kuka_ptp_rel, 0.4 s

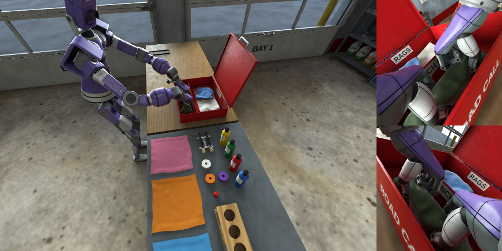R joints 51 32 -42 65 64 -52 -15, 564 -200 881, -6 10 -99, 88 47 0, 8, tips 20 31 121, 17 63 124, 7 45 63, -10 43 55. L joints 68 -2 -75 45 49 -42 24, 565 -114 881, -6 -10 -99, -87 48 0, 9, tips 19 -30 122, 17 -63 122, 6 -45 62, -10 -43 56. Torso joints 530. Base. Camera 427 -1126 1734, 11 64 -76, 98 -18 -2

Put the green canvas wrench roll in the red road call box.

R: GRIP(52.3)
R: SET_thumb({thumb_x -2.6, thumb_y -35.6, thumb_z 5.1})
R: SET_index({index_x -2.5, index_y 34.5, index_z 2.6})
R: SET_middle({middle_x 0.0, middle_y 0.1, middle_z 8.0})
R: SET_ring({ring_x 0.0, ring_y -1.7, ring_z 9.5})
L: PTP_REL {A1 -0.01, A2 -0.05, A3 -0.01, A4 -0.08, A5 0.00, A6 0.05, A7 -0.03}
L: GRIP(51.6)
L: SET_thumb({thumb_x -2.2, thumb_y 33.0, thumb_z 4.4})
L: SET_index({index_x -2.5, index_y -34.1, index_z 3.8})
L: SET_middle({middle_x 0.0, middle_y 2.0, middle_z 10.2})
L: SET_ring({ring_x 0.0, ring_y 3.0, ring_z 9.3})
